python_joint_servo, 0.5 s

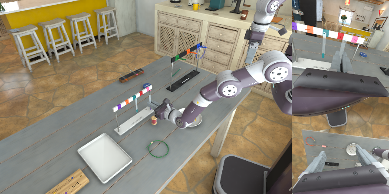R joints -44 5 4 117 0 55 44, 285 23 403, 0 0 -100, 0 100 0, 94. L joints 17 82 29 44 -39 -64 -162, 695 247 131, 95 -30 -9, -30 -95 3, 9. Torso joints 822. Base. Camera 344 971 812, 36 -70 -62, -89 -45 -2
right.servo_j([-0.767, 0.081, 0.071, 2.036, 0.000, 0.955, 0.767])
right.gripper.move(0.094)
left.servo_j([0.294, 1.429, 0.503, 0.760, -0.678, -1.120, -2.833])
left.gripper.move(0.009)
torso.move(0.822)
base.move(0.000, 0.000, 0.000)

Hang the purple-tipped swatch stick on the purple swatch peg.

right.servo_j([-0.766, 0.075, 0.071, 2.041, -0.001, 0.954, 0.767])
left.servo_j([0.293, 1.423, 0.507, 0.765, -0.676, -1.123, -2.836])
left.gripper.move(0.007)
base.move(0.031, 0.129, 0.002)
